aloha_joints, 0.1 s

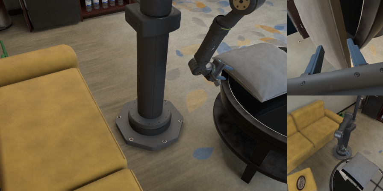R joints -20 93 104 -60 -71 -106, 291 293 556, 6 89 -45, -3 -45 -89, 53. Camera 1043 -589 1381, -65 34 -68, 45 89 1
[-0.349, 1.619, 1.821, -1.041, -1.240, -1.858, 0.48]

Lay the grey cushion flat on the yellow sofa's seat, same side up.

[-0.455, 1.641, 1.759, -0.956, -1.242, -1.804, 0.48]
